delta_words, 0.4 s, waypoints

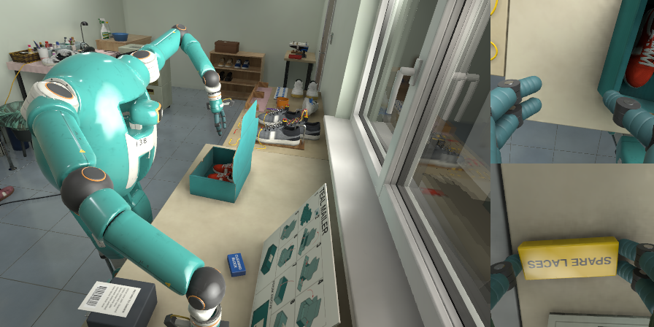R -42 698 356, 0 100 0, 7 0 100, 87, tips 0 -55 146, 12 49 146, -12 49 147. L -79 560 1296, 20 98 -1, -7 0 -100, 58, tips 0 38 145, 12 -37 146, -12 -38 146. Base. Camera 1476, 3 49 87, 100 -6 0

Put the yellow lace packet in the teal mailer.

R left 1 up 4 away 5 close 18t500513500i500490500m500491500 L right 0 close 1t500500500i500500500m500500500
